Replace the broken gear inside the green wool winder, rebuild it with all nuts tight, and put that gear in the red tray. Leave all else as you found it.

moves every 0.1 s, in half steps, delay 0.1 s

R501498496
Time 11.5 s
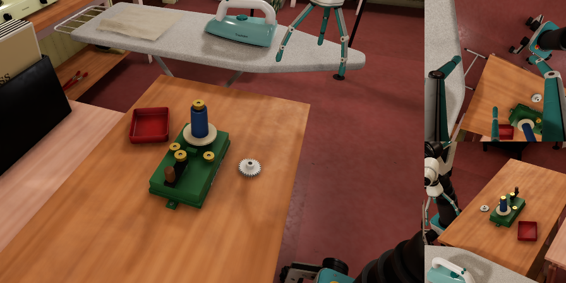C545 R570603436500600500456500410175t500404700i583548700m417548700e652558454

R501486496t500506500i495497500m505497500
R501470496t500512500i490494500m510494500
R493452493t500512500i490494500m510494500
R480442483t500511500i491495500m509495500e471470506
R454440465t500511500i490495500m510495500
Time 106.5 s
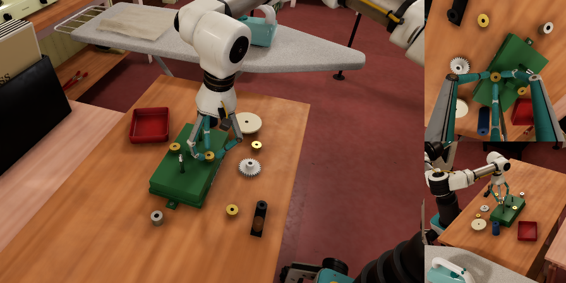C545 R498632372490599504409490540031t500479698i519511699m481511700e561550438

R502498498487636506500t500498501
R501496496487636506500
R501496496487636506500
R500498498487636504500e502494500
R500498498487636504500
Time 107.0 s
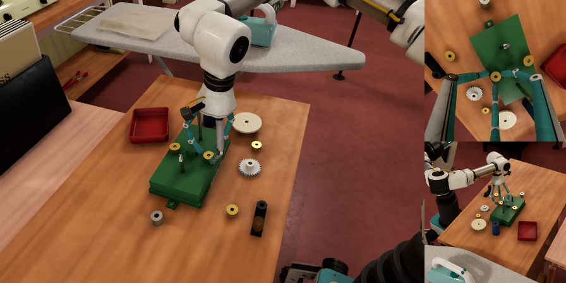C545 R499632372490599504485495599035t500476700i520512699m480512700e561549438

R500498498487636506500
R503498496487636506500
R503498496487636506500e504492501
R500498498487636504500
R500498498487636504500
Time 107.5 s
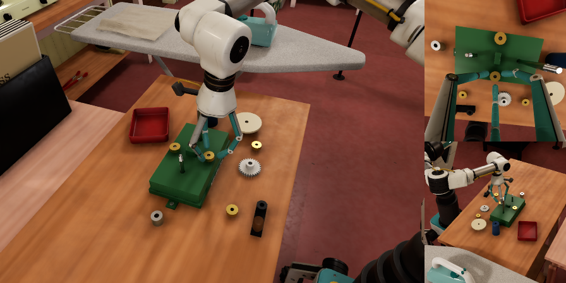C545 R499632372490599503574505567035t500476700i520512699m480512700e561547438

R500498498487636504500
R500498498487636504500e504488501
R501498496487634506500
R501498496487634506500
R503498496487636504500
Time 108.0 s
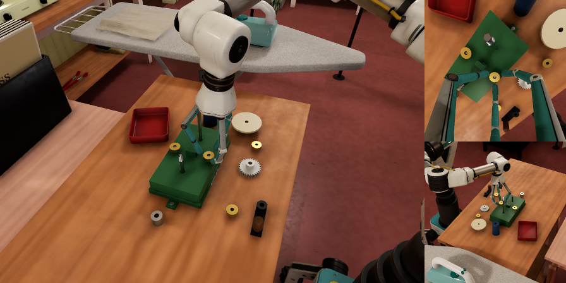C545 R498632372490599503596510474035t500476700i520512699m480512700e562545437

R500498498487636504500
R500498498487636504500e504490501
R501498496487636504500
R503496496487636504500
R502498498487632504500
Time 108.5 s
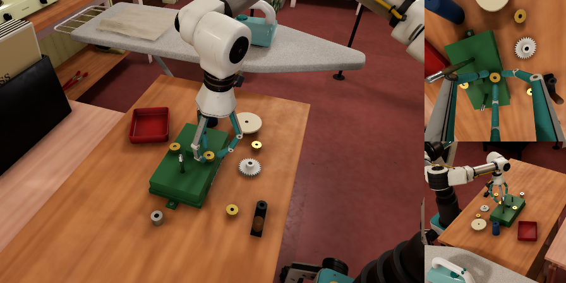C545 R498632372490599503530506405035t500476700i520512699m480512700e562543436

R498502500489606505500e504492501
R498506500493574503500
R496512497496542501500
R498514498
R498512498500508500500
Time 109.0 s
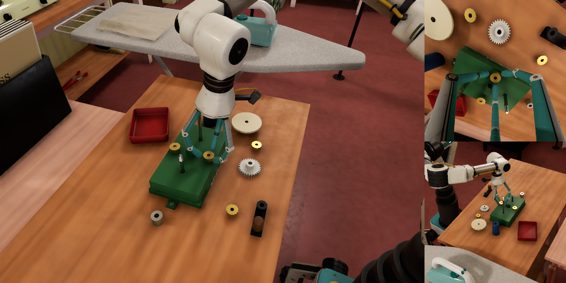C545 R498633372490599504461500408035t500476700i520512699m480512700e561541436

hold
hold
hold
hold
Rt500505500i496498501m505497500
R500498498500498500500i492495501
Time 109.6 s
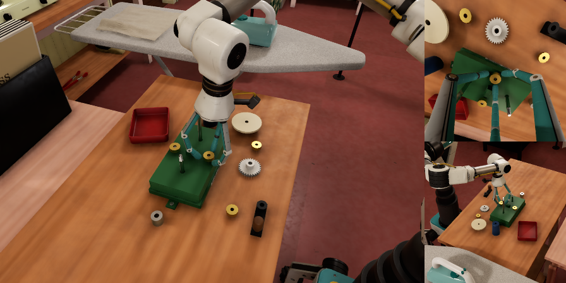C545 R498635372490599504458499409035t500476700i520512699m480512700e561542435

R500498498500488500500t500505500i496498500
R500498498502472500500t500505500i499500500m505497500
R500498498506436499500t500502499i496498498m502499499
R500498498510402497500t500507498i488492496m509495497
R500498498513380496500t500511496i481488493m515492494
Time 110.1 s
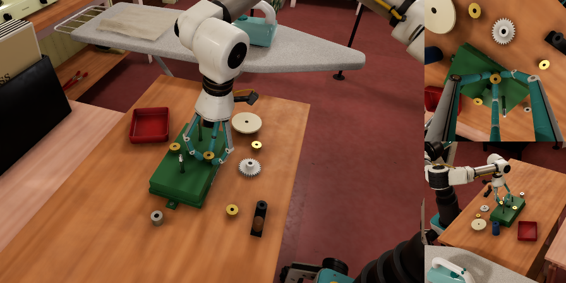C545 R498634372490599503479501402025t500482700i517510700m485509700e561542436

R500496498513370496500i483489494e500510502
R500496498513368496500t500512496i483489494m516492494
R500496498515366496500t500513496i481488493m518491493
R500496498515366496500t500514495i479487492m520489492
R500496498515366496500t500510496i484490494m515493494
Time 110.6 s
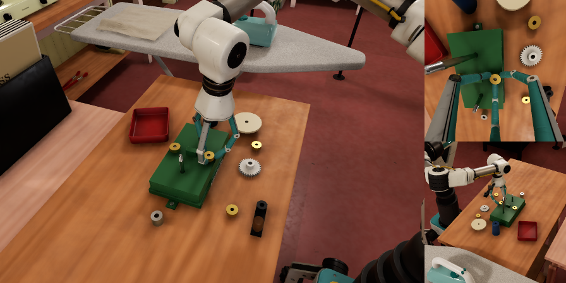C545 R498634372490599503567509426022t500483699i515509700m485508699e561545437

R500496498513368496500i485490494e501512504
R500496498513368496500t500510497
R500496498515368496500
R500496498515366496500e500508502
R500496498515366496500
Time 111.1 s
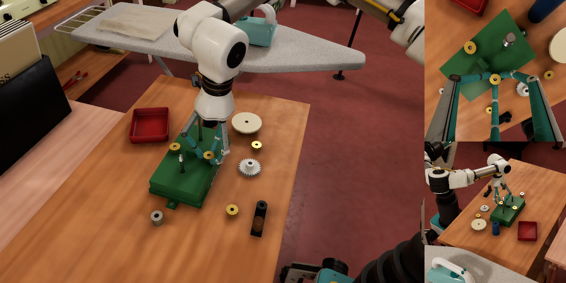C545 R498634372490599503599509514022t500483699i515509700m485508699e561547437

R500496498513366496500t500512496i483488493m518492494
R500496498513366496500t500514495i481487492m520491493e503506505
R502496498513368496500t500515495i479487491m522490492
R502496498515368496500
R502496498515366496500
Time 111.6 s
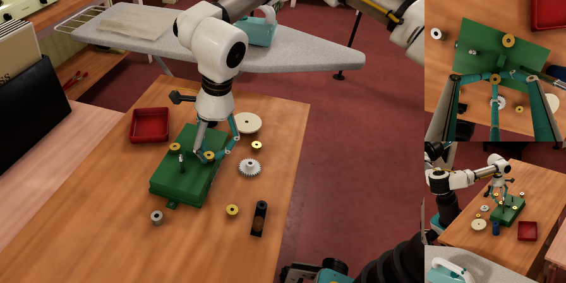C545 R498634372491600503544501590021t500483699i515508700m485508698e561548437

R500496498513366496500t500513496i482490493m519492494
R500496498513366496500t500515495i480489491m520491493e502506502
R500496498513368496500i478488491m521490493
R500496498515366496500m522490492
R500498498515366496500
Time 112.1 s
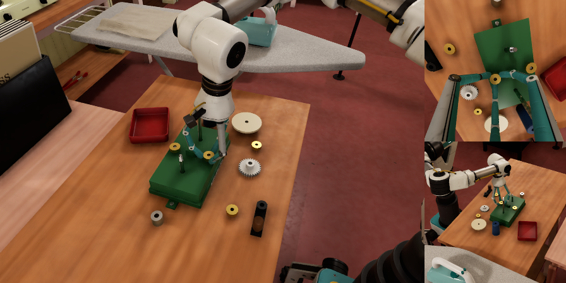C545 R498634372491600503451493587021t500483699i515508700m485508699e561550437

R500498500513366496500e503506505
R500498500513368496500
R500496500513370496500
R500496500512386498500
R500496498510406497500
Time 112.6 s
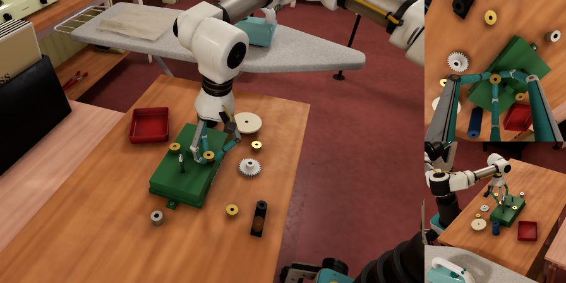C545 R498634372491600504401490508021t500483698i515508700m485509699e560551438

R500496498506440499500i477489491
hold
hold
hold
hold
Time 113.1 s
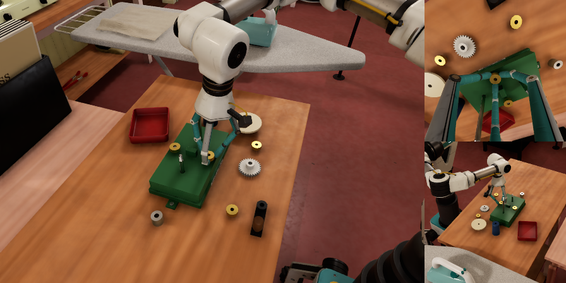C545 R498634372491599504404492474021t500484698i515508700m485509699e561552438

Rt500511497i482492494m517492494
R500492498500504500500t500504499i494497498m506497498
R502486498500512502500t500499500i501500500m499500500
R505480497498526502500t500499500i501500500m499501500e506484501
R505480497495562503500t500498500i501501500m498501500
R505488497492596503500t500498500i501501500m498501500
R503496496487622504500t500496500i504503500m496502500
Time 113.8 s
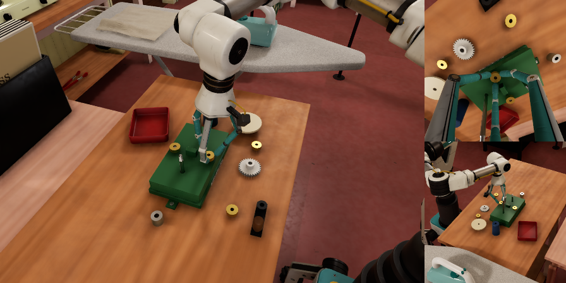C545 R498632372490599504401491488025t500482699i517509700m484510700e561550438

R500498498487632504500i504503499e504496503
R501498496487636506500t500497500i502502499
R501498496487636506500t500498501
R501498496487636506500
R502498498487636504500e504496503
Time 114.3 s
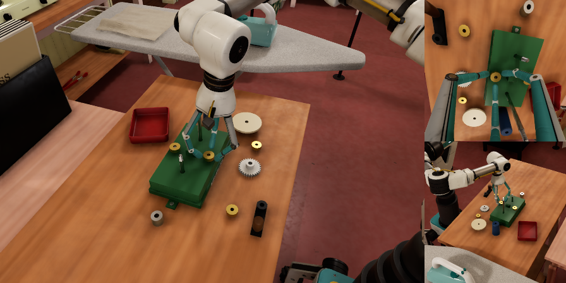C545 R498632372490599504432491573034t500477699i521512699m480512700e561549438

R502498498487636504500
R500498498487636504500e504488501
R500498498487636504500
R500498498487636506500
R501498496487636506500
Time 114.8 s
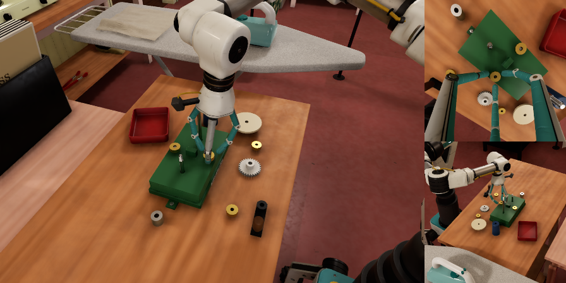C545 R498632372491600504524499597035t500476700i521512699m480512700e561547437

R503498496487636506500e504492501
R502498498487636504500
R502498498487636504500
R500498498487636504500
R501498496487636504500e502488498
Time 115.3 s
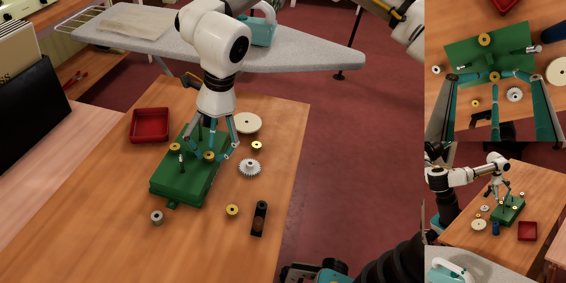C545 R499632372490599503594508533035t500476700i521512699m480512700e562545437

R501498496487636506500
R501496496487636506500
R501496496487636504500
R500498498487636504500e504490501
R500498498487636504500
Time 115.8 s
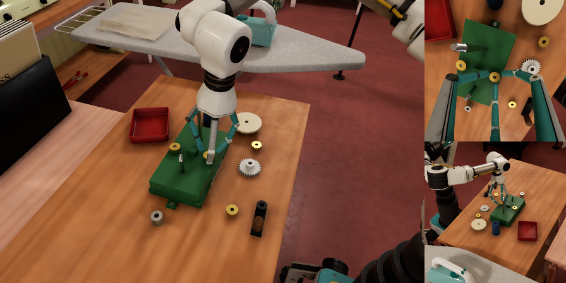C545 R498632372490599503578510438035t500476700i521512699m480512700e562542436

R500498498487634504500
R503498496487634504500e503484496
R500500498487630504500
R500502498489606505500
R498506498493574503500
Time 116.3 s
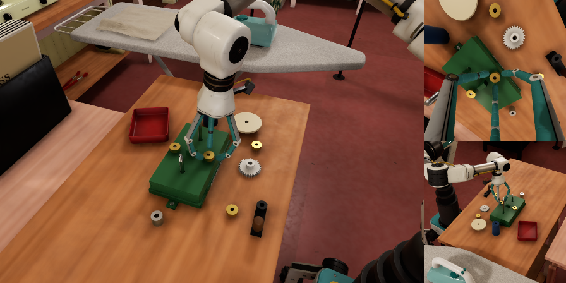C545 R498632372490599504492503400035t500476700i521512699m480512700e562539435

R498512500496542501500
R496514499498522500500
R498510500
hold
hold
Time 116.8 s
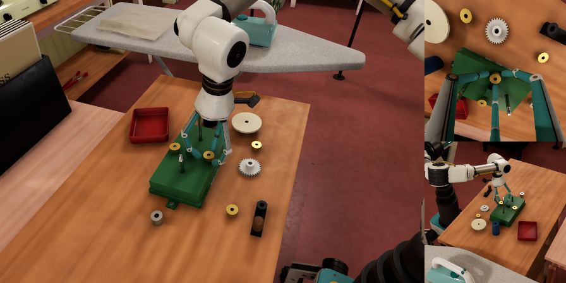C545 R498634372491600503458499409035t500476700i521512699m480512700e561539435

hold
Rt500503500i498499500m503498500
R501498496502496500500t500505500i493496500m505497500
R501498496502488500500t500505500i496498500
R501498496504472501500t500505500i496498500m505497500
R500498498506438499500t500502500i499500500m501500500
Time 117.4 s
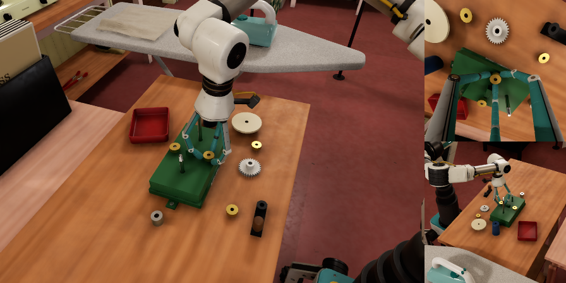C545 R498634372490599504460500408026t500481700i517510700m484509700e561539435

R500498498508404497500t500506498i493496498m507497498
R500498498511380495500t500510496i487491495m512494495
R502498498513370494500t500512496i485489494m516493494e501514506
R502498498515366496500t500510496
R502496498515366496500t500510497
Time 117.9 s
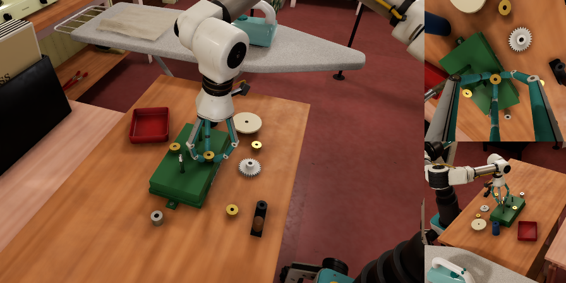C545 R498634372490599503524505403022t500483699i515510699m485507699e561542436

R502496498515366496500t500511496i484488493m518493493
R502496498513368496500i485488494m516494494e501512504
R502496498513368496500t500512496i484487493m519493493
R502496498515368496500t500514495i482486492m521493493
R502496500515366496500t500515495i481485491m522492492
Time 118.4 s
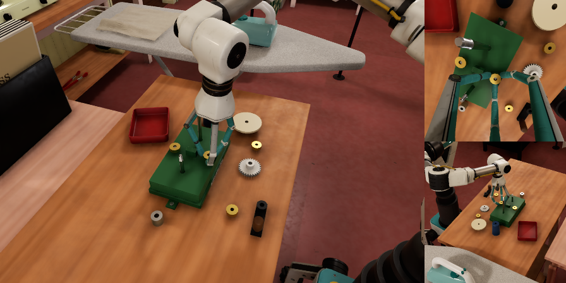C545 R498634372490599503593510466021t500483699i515510699m485507699e561544436

R500496500515366496500e500508502
R500496500515366496500m521493493
R500496500515366496500
R500496500515366496500
R500496500513368496500e501510504
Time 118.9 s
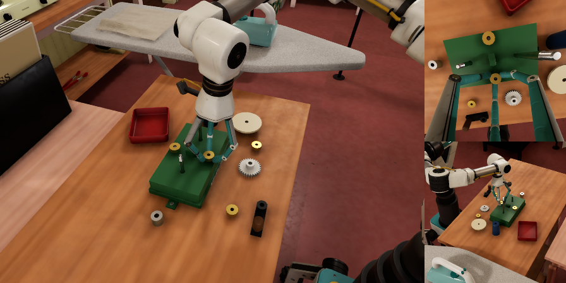C545 R498634372491600503581506559021t500483699i515509699m486507698e561546437

R498496500513368496500
R498496500513368496500
R498496500515366496500e500508502
R498496500514366498500
R498496500514366498500
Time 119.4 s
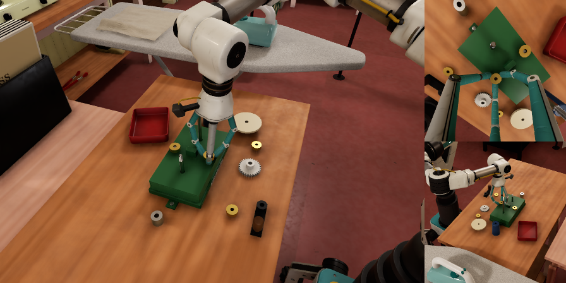C545 R498634372491600503497497600021t500484699i516509699m486508698e561549437

R498496500512368498500i479486490m521493493e502506502
R496496497513368496500
R496496497513368496500
R496496497513366496500e502504502
R498496498512368498500
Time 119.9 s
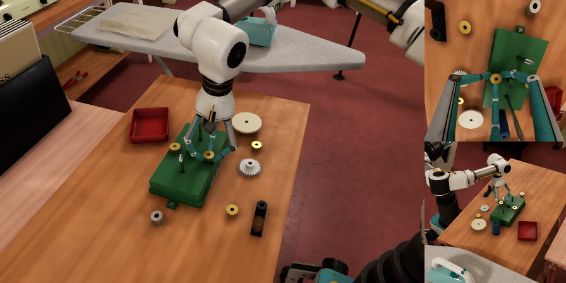C545 R498634372491600504416491554021t500484698i516509699m487508699e561550438

R499496496512384498500
R499496496510406499500
R499496496506440499500
hold
hold
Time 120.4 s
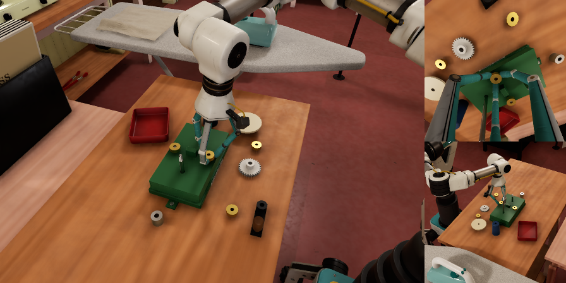C545 R498634373490599504403492478021t500484698i516509699m487509699e561551438

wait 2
Rt500510497i483490493m515494494
R501492494500504502500t500503499i494497498m505498498
R503486494500512502500t500499500i501500500m499500500
R505478493498526502500t500499500i501501500m499501500
R505480495493560503500t500499500i502501500m499501500
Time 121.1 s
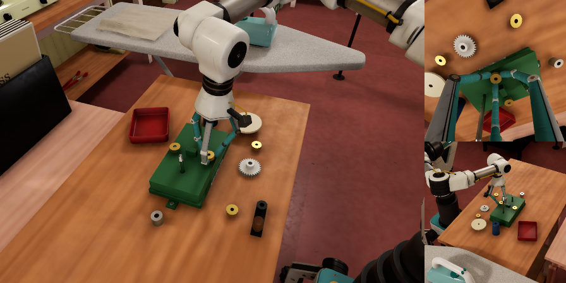C545 R498634373490599504403491476023t500482699i517509700m486509699e561550438

R505488495490596503500t500498500i502501500m499501500e506492503
R502496498487622504500t500496500i503502500m496502500e504490501
R500498498487632504500m495502500
R500498498487636504500t500497501
R502498498487636504500
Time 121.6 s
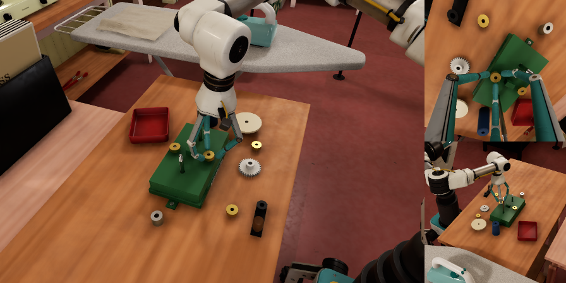C545 R498631372490599503409490540032t500478699i520511700m482511699e561548437

R502498498487636504500e504492501
R502498498487636506500
R501498496487636506500
R501498496487636506500
R500498498487636504500e502494500
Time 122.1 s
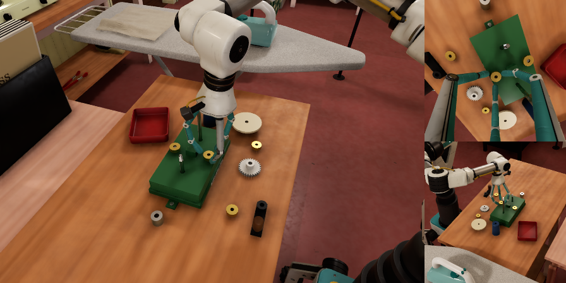C545 R499631372490599503485495599034t500477700i521512700m480512699e561546437

R500498498487636504500t500499500
R500498498487636504500
R500498498487636504500e504490501
R500498498487636504500
R503498496487636504500
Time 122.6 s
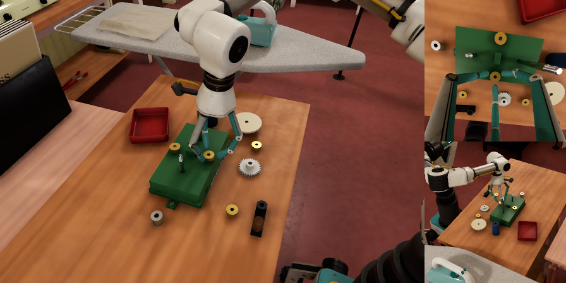C545 R498632372491600503574505567035t500476700i521512700m480512699e561545437

R501498496487636506500
R500498498487636506500e504486499
R500498498487636504500
R502498498487636504500
R501496496487636504500
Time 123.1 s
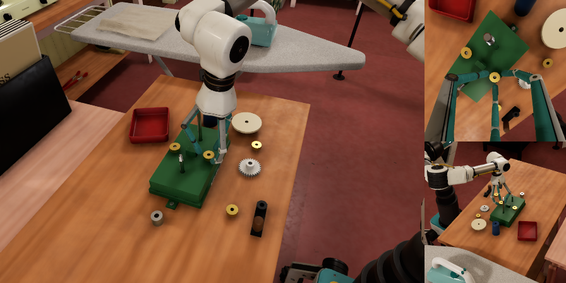C545 R498632372490599503596510474035t500476700i521512700m480512699e562541436

R502498498487636504500
R503498496487636504500e503484496
R500498498487636504500
R500496498487636504500
R500498498487630504500
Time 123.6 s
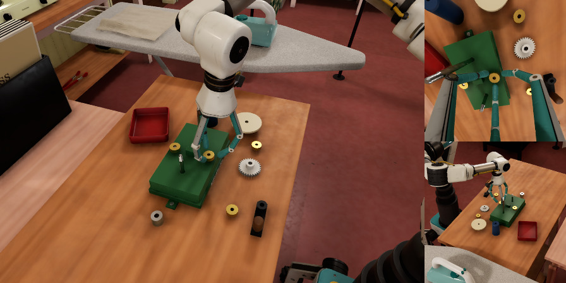C545 R498632372490599503530506405035t500476700i521512700m480512699e562538435

R500502498489604505500
R498506498493574503500
R496512497498542502500
R496514499498522500500
hold
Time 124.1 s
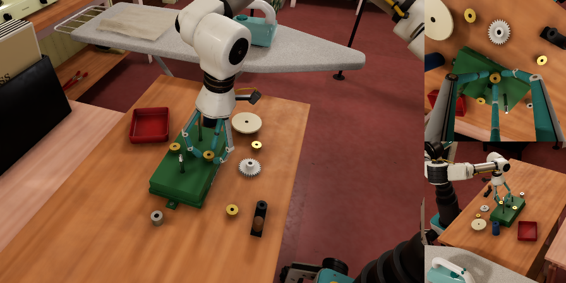C545 R498633372490599504461500408035t500476700i521512700m480512699e562537434

R500504498
hold
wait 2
Rt500503500i497499500m502499500
R500498498502496500500t500505500i495498500m504498500
R500498498502488500500t500505500
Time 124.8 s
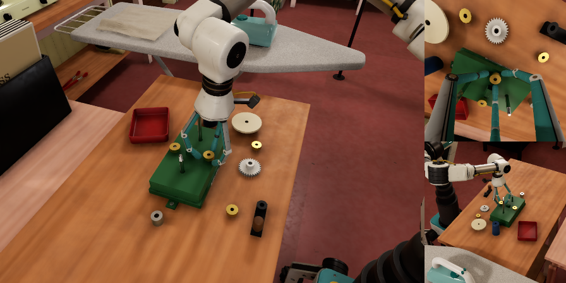C545 R498634372491599503458499409034t500476700i520511700m480512699e561538434

R500498498504472501500t500505500i496497500m504498500
R500498498506438499500t500505500i496497500m504497500e503504505
R502498498510402497500t500505500i500499500m504497500
R500498498513378496500t500504498i495496498m505498498
R500498498513368494500t500510496i486491494m513494495
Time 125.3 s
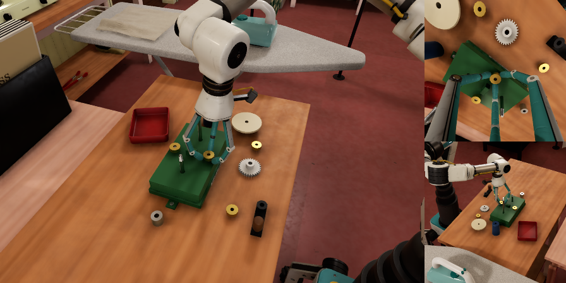C545 R498634372490599504487502401024t500483700i516510700m484509700e561538434

R500498498513366494500t500512495i484489493m516492493
R500498498513366496500i485489494m515492494e501516506
R502498498513366496500m515493495
R502496498515366496500m515494495
R502496498515366496500
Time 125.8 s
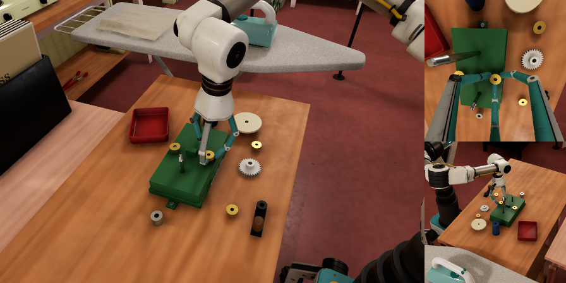C545 R498634372490599503574509434022t500484699i515510699m484508699e561542435

R502496498515366496500t500512496i484488493m518493494e499514504
R502496498513364496500t500514495i482487492m520492493
R502496500513364496500t500516494i480486491m522491492e503506505
R500496500513366496500m521492492
R500496500515366496500m521492493
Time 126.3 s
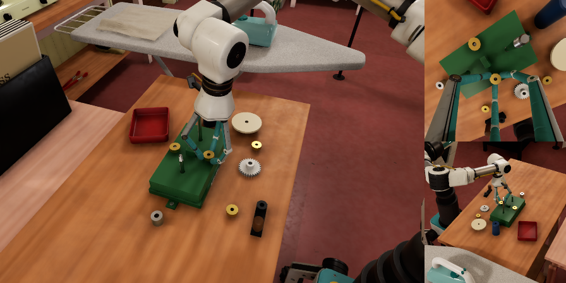C545 R498634372491600503596508526021t500484699i515509699m485508698e561544436

R500496500515366496500i480486491
R500496500515364496500
R500496500515366496500e501510504
R500496500514366498500
R498496500512366498500
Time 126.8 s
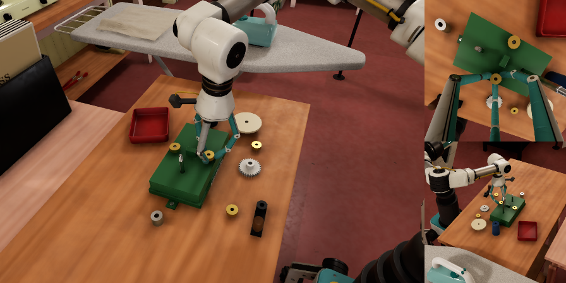C545 R498634372491600503532500595021t500484698i515509699m486508698e561547437

R498496500513364496500e501510504
R498496500513364496500t500515495i478486490m521493493
R498496500515366496500
R498496498514366498500e502504502
R498496498512366498500
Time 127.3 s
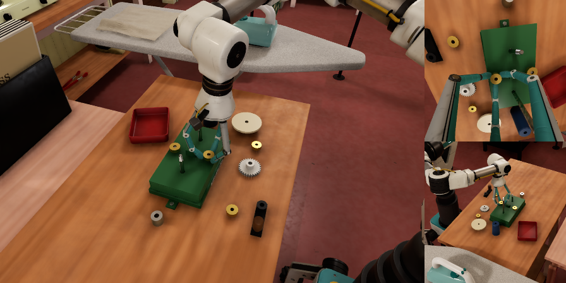C545 R498634372491600503439492579021t500484698i516509700m486509698e561548437

R496496497513366496500
R496496497513370496500
R497494495510392497500e502502502
R499492496508422499500t500514496i477487491m519490493
R499492496504452501500
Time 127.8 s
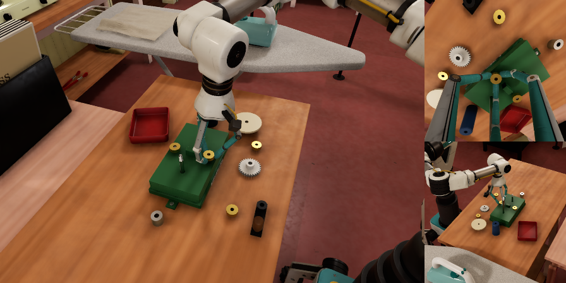C545 R498634373491600504400491497021t500484698i517508700m487510699e561550438

R499492496502474500500
R499494496502488500500i476489490
Rt500513496i478490491m517492494
Rt500515496i476489490m519491493
R501496496i476488490
